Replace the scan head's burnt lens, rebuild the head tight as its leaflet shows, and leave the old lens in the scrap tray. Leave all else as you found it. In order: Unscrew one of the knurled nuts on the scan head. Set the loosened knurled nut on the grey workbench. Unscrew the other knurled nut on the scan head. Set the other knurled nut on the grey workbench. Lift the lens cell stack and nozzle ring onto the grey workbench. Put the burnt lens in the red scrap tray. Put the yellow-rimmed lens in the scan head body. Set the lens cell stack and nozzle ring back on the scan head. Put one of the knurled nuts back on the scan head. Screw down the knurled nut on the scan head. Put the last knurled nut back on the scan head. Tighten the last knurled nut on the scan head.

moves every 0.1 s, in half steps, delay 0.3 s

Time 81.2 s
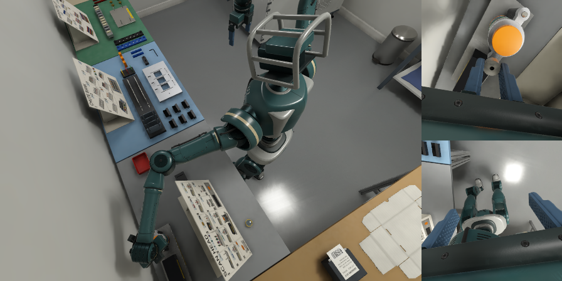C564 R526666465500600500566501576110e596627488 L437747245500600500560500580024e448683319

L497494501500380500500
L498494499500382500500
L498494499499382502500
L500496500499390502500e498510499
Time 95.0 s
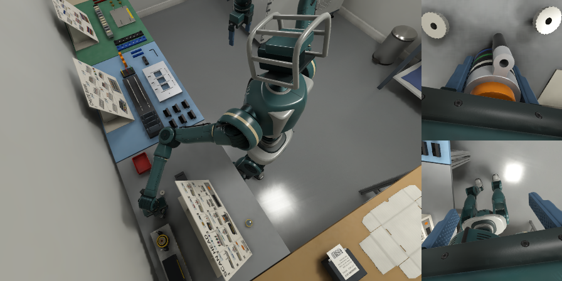C564 R526666465500600500566501576110e596627488 L422785291500600500589500546056e446710359

hold
hold
L499480502
L499456502
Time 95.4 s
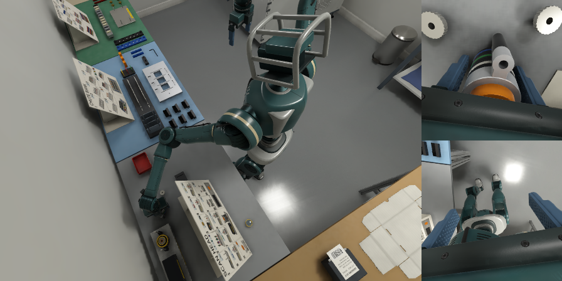C564 R526666465500600500566501576110e596627488 L422785291500600500589500546070e446710359

L500432500
L501418498
L502410494
L504412484
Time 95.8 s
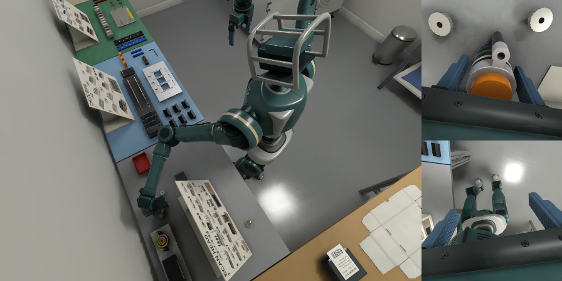C564 R526666465500600500566501576110e596627488 L422779291500600500589500546070e445708360

L511436455
L518464425500500500478
L524478410
L524480409
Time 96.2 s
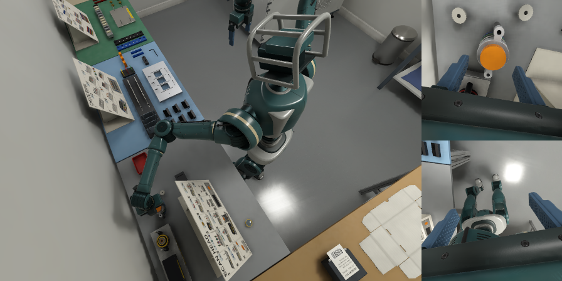C564 R526666466500600500566501576110e596627488 L423760288500600500589500546070e443699361

L524478409e506496412
L524484410e512502413
L519510424e515504427
L514538441
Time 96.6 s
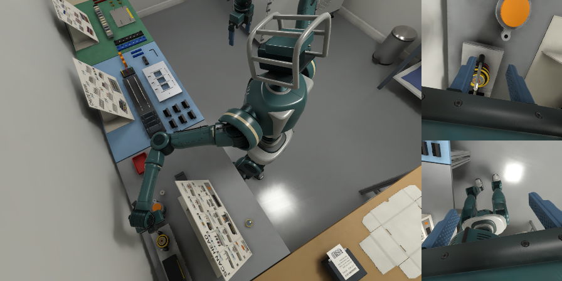C564 R526666465499600500566501576110e596627488 L428755269500600500589500546048e442696345

L508546469
L502540490
L500524500
hold
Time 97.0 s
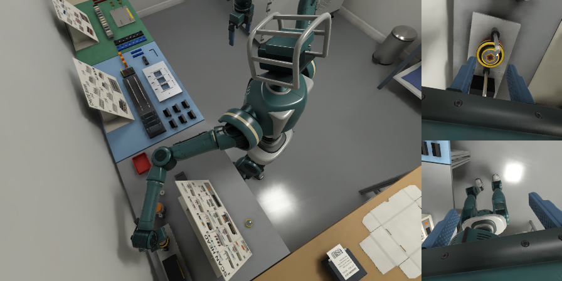C564 R526666465499600500566501576110e596627488 L432759254500600500589500546048e445697328

hold
hold
L500512500
L500526500
L500528500
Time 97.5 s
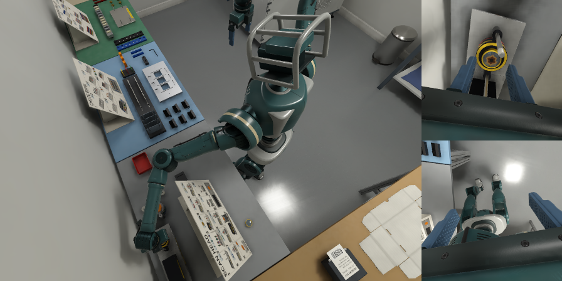C564 R526666466499600500566501576110e596627488 L432763253500600500589500546048e446699327

L498522499
L500514500
hold
hold
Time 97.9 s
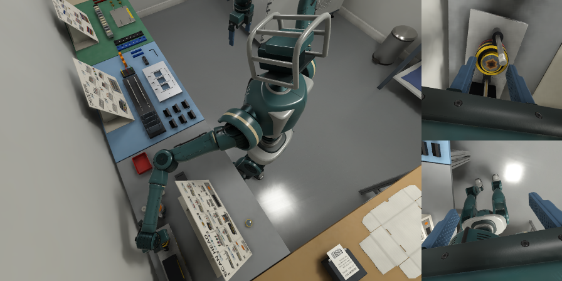C564 R526666465500600500566501576110e596627488 L432767254500600500589500546048e446700326

L500500500500500500481
hold
hold
hold
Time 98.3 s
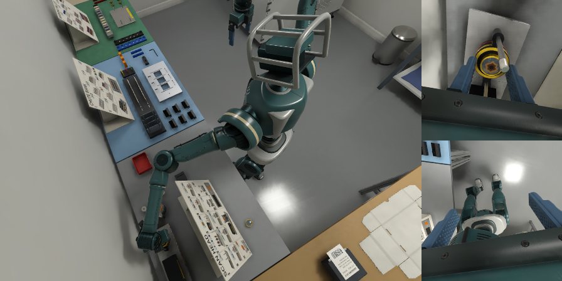C564 R526666466500600500566501576110e596627488 L432769253500600500589500546048e447701326

hold
hold
L500478500
L500452500
L499428502
